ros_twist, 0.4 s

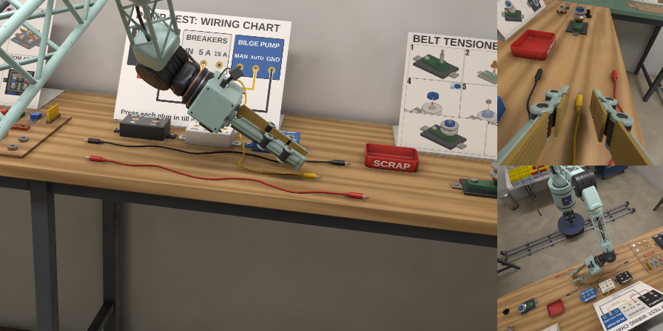R 1044 -262 52, 3 -86 -51, -100 -3 -1, 36. Camera -377 -323 586, 92 10 -37, 14 -99 7

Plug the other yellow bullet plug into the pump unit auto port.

twist: {linear: {x: -0.001, y: 0.001, z: 0.000}, angular: {x: -0.01, y: 0.00, z: 0.01}}
gripper: {position: 0.036}
